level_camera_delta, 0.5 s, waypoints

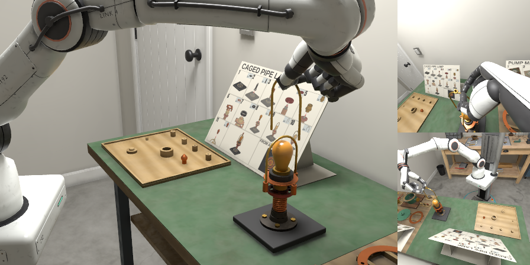R 186 215 849, -39 68 62, 84 0 54, 0, tips 26 56 155, 27 75 157, 9 64 89, -14 61 79, -31 59 72. Camera 554, 0 35 94, 100 1 0

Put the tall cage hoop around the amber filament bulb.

R500570500501500501500t500505497i500495498m500500500r500500500l501500500
